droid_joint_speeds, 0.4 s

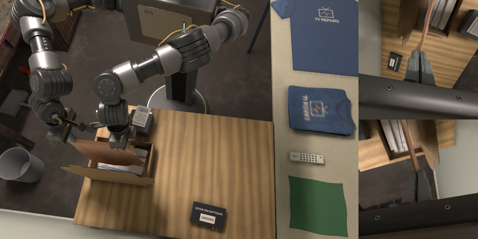R joints 123 11 -127 70 -67 35 49, 653 -181 448, 14 3 -99, 98 16 14, 2. L joints 123 -11 -124 60 -69 40 80, 618 7 450, 14 3 -99, -98 -16 -14, 2. Torso joints 845. Base. Camera 815 256 1295, -37 -11 -92, -29 96 1

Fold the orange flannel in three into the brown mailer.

[-0.20, -0.01, -0.03, -0.13, 0.13, -0.14, -0.04, 1.00, -0.21, -0.09, -0.12, -0.22, 0.10, -0.08, -0.06, 0.98, 0.000, 0.000, 0.000, 0.000]
